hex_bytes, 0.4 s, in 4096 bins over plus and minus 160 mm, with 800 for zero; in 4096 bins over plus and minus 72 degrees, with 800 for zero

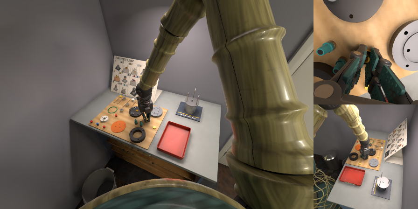R -68 600 515, 0 100 1, 94 0 35, 10. Base. Head -13 43. Camera 1520, 0 68 73, 100 0 0

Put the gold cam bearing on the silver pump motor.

7F48C752C80180180EF10800800800800800
